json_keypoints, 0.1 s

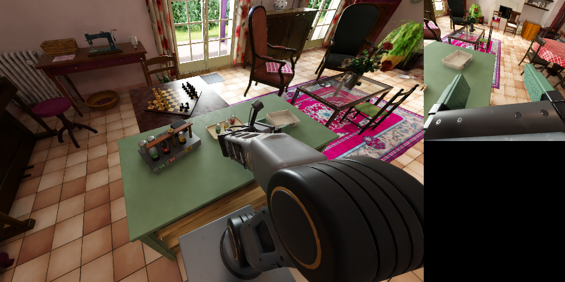R 312 -231 289, 13 -99 -8, -91 -15 39, 94. Base. Camera 14 135 652, 63 -27 -73, -39 -92 0
{"arm": {"points": [296.3, -112.3, 298.6, 363.4, -222.4, 266.6, 259.8, -239.4, 311.2]}, "base": [0.0, 0.0, 0.000]}

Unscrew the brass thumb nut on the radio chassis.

{"arm": {"points": [295.8, -112.2, 298.7, 362.9, -222.3, 266.7, 259.4, -239.4, 311.2]}, "base": [7.9, 0.1, 0.028]}
